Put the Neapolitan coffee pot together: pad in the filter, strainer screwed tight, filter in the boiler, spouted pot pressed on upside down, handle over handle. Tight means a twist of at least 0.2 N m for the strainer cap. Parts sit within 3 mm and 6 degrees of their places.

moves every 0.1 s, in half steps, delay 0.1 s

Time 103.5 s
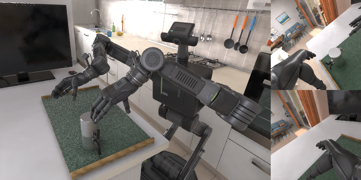C526 R428600425476561424407508535096t515489624i521604625m504604625r487605621l472603603e453562530 L489585375491599509591505541096t515513623i522396625m504394626r487393622l472396602e586570368

hold
hold
hold
hold
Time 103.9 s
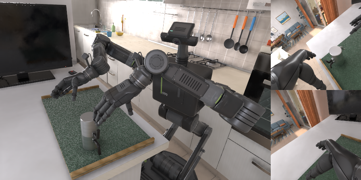C526 R428600426476561424407508535096t515489624i521604625m504604625r487605621l472603603e453562530 L491586374491599509591505541096t515513623i522396625m504394626r487393622l472396602e589571367

hold
hold
hold
hold
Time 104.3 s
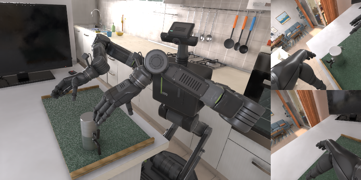C526 R428600425476561424407508535096t515489624i521604625m504604625r487605621l472603603e453562530 L491586374491599509591505541096t515513623i522396625m504394626r487393622l472396602e589571367

hold
hold
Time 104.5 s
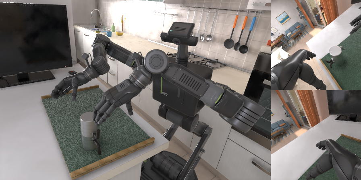C526 R428600425476561424407508535096t515489624i521604625m504604625r487605621l472603603e453562530 L491586374491599509591505541096t515513623i522396625m504394626r487393622l472396602e589571367

hold
L502498501
done
